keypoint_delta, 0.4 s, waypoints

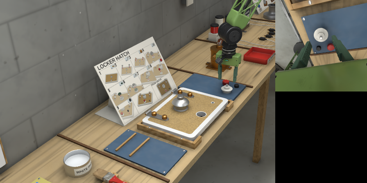R 383 895 1686, 0 100 0, -86 0 51, 64. Base. Camera 979, -3 48 87, 100 7 0

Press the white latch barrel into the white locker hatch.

R499531497482499513519499492 B500500500
